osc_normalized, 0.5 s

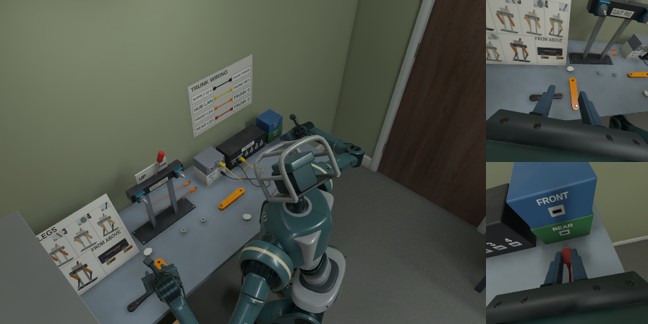R 348 -695 54, 67 -23 -71, -32 -95 1, 16. L 394 364 243, 66 -41 -63, -54 -84 -1, 45. Base. Camera -195 834 1443, 33 -63 -70, -89 -46 -1

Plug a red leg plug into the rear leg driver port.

[0.114, -0.053, -0.012, 0.006, -0.012, 0.000, 1.00, 0.000, 0.000, 0.000, 0.000, 0.000, 0.000, 0.19, 0.000, 0.000, 0.000]
